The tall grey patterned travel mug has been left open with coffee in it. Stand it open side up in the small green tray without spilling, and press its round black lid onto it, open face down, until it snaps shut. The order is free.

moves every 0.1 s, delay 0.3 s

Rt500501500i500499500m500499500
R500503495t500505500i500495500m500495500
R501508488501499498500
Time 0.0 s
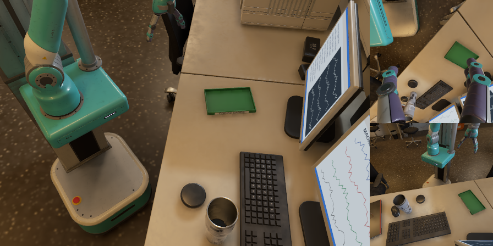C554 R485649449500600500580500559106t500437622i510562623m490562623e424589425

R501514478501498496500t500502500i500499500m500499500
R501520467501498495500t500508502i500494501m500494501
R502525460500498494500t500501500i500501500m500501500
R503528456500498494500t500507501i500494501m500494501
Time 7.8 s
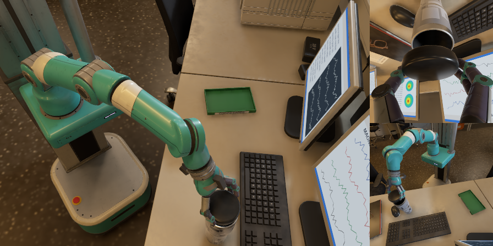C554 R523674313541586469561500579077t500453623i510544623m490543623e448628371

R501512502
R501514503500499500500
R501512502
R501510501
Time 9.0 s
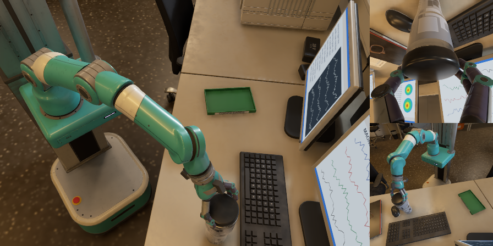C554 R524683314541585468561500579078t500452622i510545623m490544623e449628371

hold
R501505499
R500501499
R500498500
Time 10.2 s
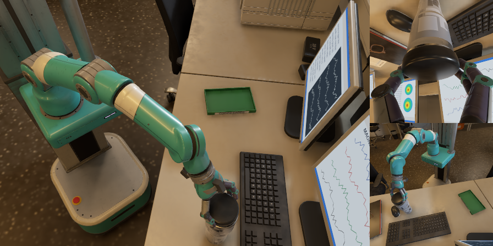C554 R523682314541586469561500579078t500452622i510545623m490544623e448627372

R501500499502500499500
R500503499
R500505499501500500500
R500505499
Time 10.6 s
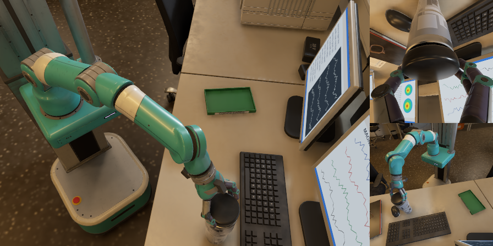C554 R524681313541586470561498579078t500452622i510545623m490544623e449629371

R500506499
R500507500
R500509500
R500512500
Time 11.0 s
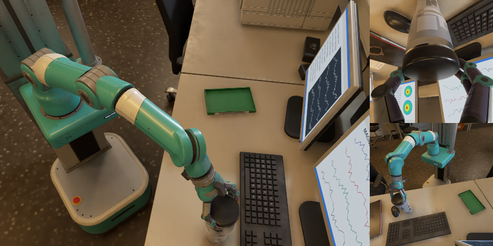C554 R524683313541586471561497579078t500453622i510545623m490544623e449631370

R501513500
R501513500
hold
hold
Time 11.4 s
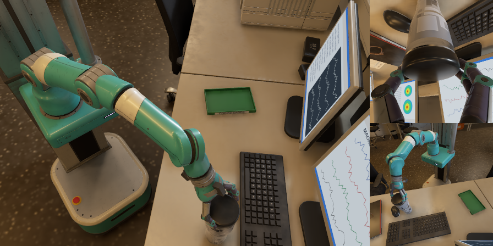C554 R524683313542586470561497579078t500453622i510545623m490544623e449630370

R500507500
R500502500
R500499499
R500497500
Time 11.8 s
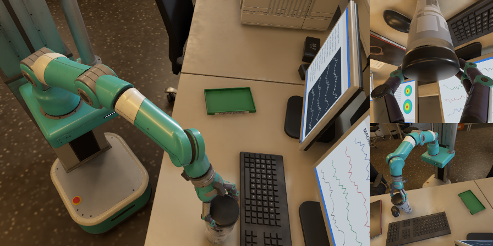C554 R524683313542586470561497579078t500452622i510545623m490544623e449631370

R500497500
R500497500
hold
hold
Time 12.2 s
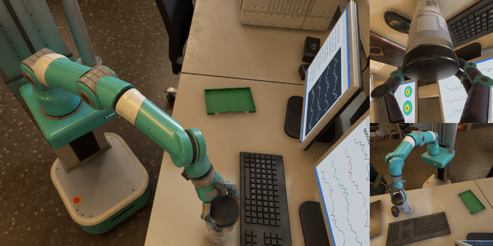C554 R524683313541587471561497579078t500452622i510545623m490544623e449631370

R500501500t500521500i500481500m500482499
R500502500t500507501i500494501m500494501
Rt500499500i500501500m500501500
R499501500t500498500i500502500m500502500
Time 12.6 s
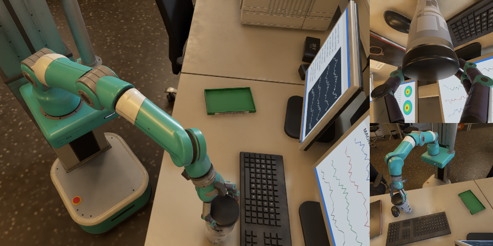C554 R524682313541586471561497579078t500452622i510545623m490544623e449631370

R499503500498500499500t500497500i500503500m500503500
R499505501497500497500t500496500i500504500m500504500
R499507501495500494500t500491500i500510500m500511500
R499510500493500493500t500494500
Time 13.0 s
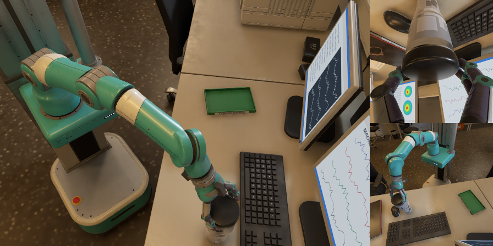C554 R524683313542586471561497579082t500450622i510547623m490546623e449631370

R499512501491500491500i500506500m500507500
R499514502490500489500
R498514502490500488500
R498513501491500489500
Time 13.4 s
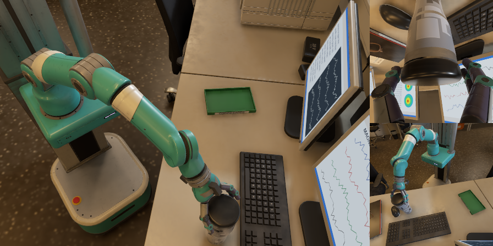C554 R524687313549579464561499579100t500442622i510556623m490556623e447624372

R499510500493500491500
R500507500495500494500
R500503500497500497500
R500501500
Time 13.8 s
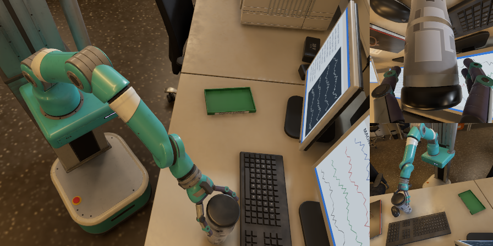C554 R523692314560565453561500579101t500442622i510557623m490557623e445620374

hold
hold
Rt500505500i500495500m500496500
Rt500513500i500487500m500489500
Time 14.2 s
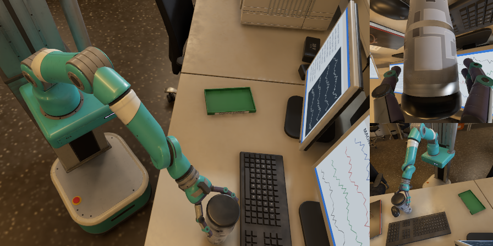C554 R523693314563560451561501579101t500442622i510557623m490557623e446620374

Rm500489500
Rt500509500i500488500m500489500
Rt500499500i500495500m500490499
Rt500498501i500496501m500498500
Rt500512502i500489501m500493501
Rt500526500i500482500m500487501
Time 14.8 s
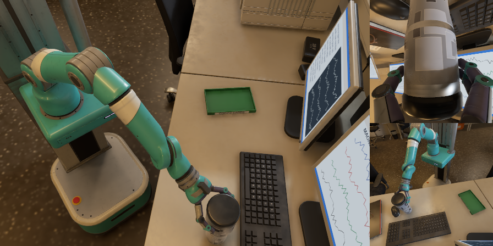C554 R523693314563560451561501579079t500453622i510546623m490546623e446620374

Rt500528499i500480499m500483500
Rt500529497i500475497m500478498
Rt500529496i500474497
hold
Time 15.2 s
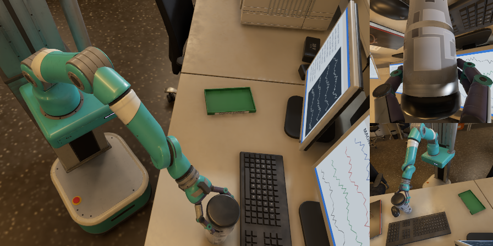C554 R523693314563560451561501579076t500453623i510543623m490543624e446620374

hold
R500492500
R500483501
R501472507500499499500
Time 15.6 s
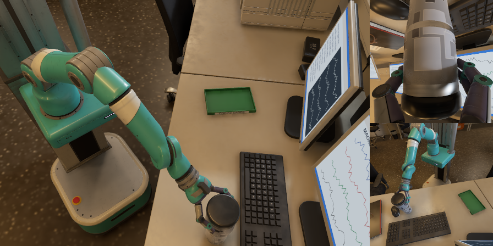C554 R523693314563560451561501579075t500453623i510543623m490542624e446620374

R502466516500497499500
R504471531500495500500
R506482545500493500500
R509491552500491500500
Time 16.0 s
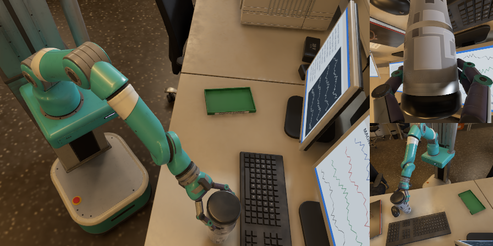C554 R524687315563560452561500579075t500453623i510543623m490542624e444616376

R509496555500490500500
R509499555500490500500
R509500555500490500500
R509499556500489500500
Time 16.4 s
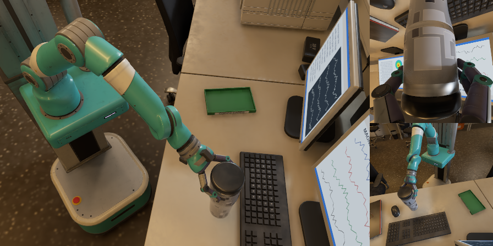C554 R526679332568560458552500585075t500453623i510543623m490542624e441607384

R509499556501489500500
R509499555501489500500
R509499555500489500500
R509499555500488500500
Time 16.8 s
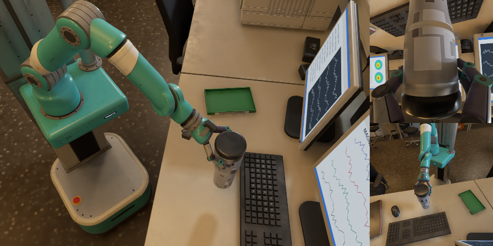C554 R531678356574560469539501592075t500453623i510543623m490542624e442603394

R509499555500488500500
R509499554500489500500
R508499555500489500500
R508500555501488500500
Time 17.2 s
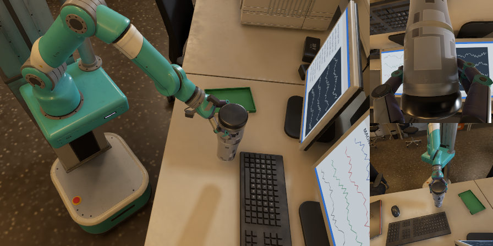C554 R535678381578560481523500597075t500453623i510543623m490542624e442601402

R509500555501488500500
R509499554500489500500
R508498554500489500500
R508499552500490500500
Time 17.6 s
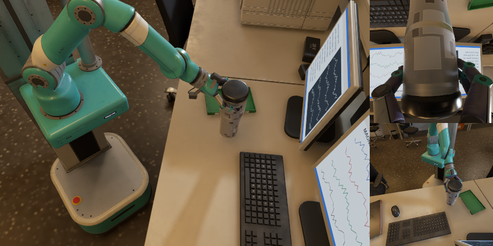C554 R539678405580560495506500600075t500453623i510543623m490542624e444601410

R507500548500491500500
R506505542501492500500
R505510536501493499500
R503517526500495499500
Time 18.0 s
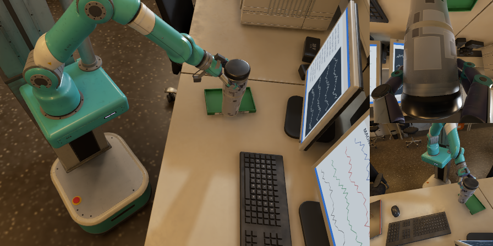C554 R543679428579560507490501600075t500453623i510543623m490542624e446604419

R502521517500497500500
R501520509
R500517503500499500500
R499513500
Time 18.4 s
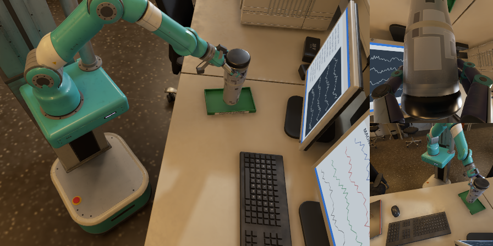C554 R546683444578560515481500598075t500453623i510543623m490542624e450609425

R499509499
hold
hold
R500502500t500522500i500481499m500484499
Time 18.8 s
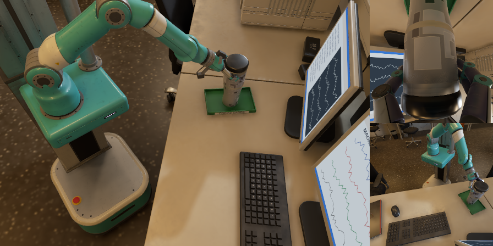C554 R546691446578560517479500598075t500453623i510543623m490542624e453614426

Rt500508500i500494500m500494500
Rt500499500i500501500m500501500
Rt500498500i500502500m500502500
R495499499t500497500i500503500m500503500
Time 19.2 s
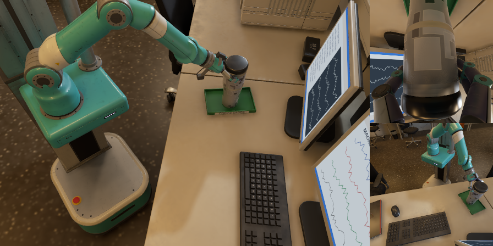C554 R546692446578560517479500598075t500453623i510543623m490542624e454614426

R491494498t500496500i500504500m500504500
R487489497t500490500i500511500m500513500
R483487496t500486499i500513501m500514500
R479483495t500489500m500511500
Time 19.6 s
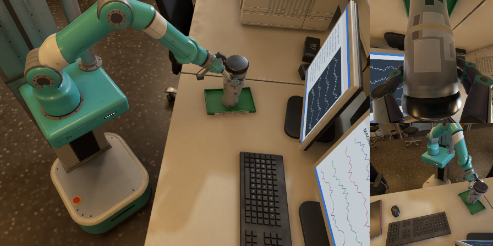C554 R545693446578561517479500598080t500450622i510545623m490545624e454614426

R475480494t500495500i500508500m500507500
R472478493m500504499
R472477493
R478482495
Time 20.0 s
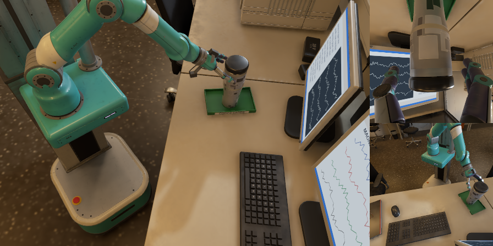C554 R538687444578560517479500598106t500437622i510558624m490559624e448607425

R484488497
R492494498
hold
hold
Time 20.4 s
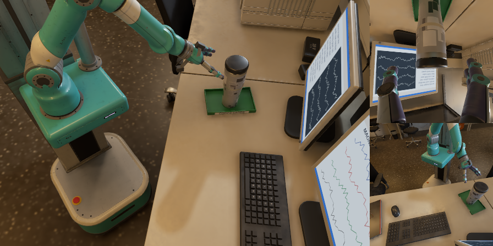C554 R527678442578560517479500598106t500436622i510563623m490562623e437597423

hold
hold
hold
hold
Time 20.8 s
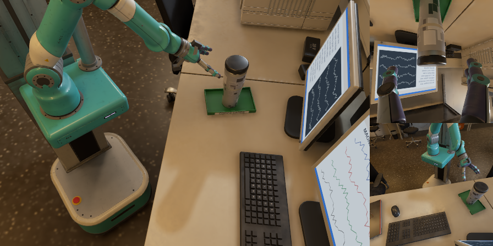C554 R525676441578560517479500598106t500436622i510563623m490563623e435595422

hold
hold
hold
hold
